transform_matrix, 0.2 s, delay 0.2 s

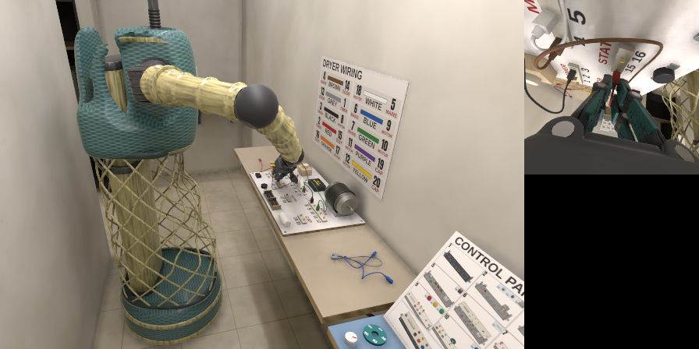R 565 -62 917, -17 69 -70, -97 -25 0, 11. Base. Camera 442 -1426 1589, 3 89 -45, 100 -2 3
matrix: 0.178 -0.969 -0.172 0.565 -0.682 -0.247 0.688 -0.062 -0.710 -0.005 -0.705 0.917; gripper: 0.011
base: 0.000 0.000 0.000

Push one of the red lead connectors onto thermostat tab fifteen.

matrix: 0.180 -0.969 -0.170 0.564 -0.686 -0.248 0.684 -0.062 -0.705 -0.006 -0.709 0.905; gripper: 0.002
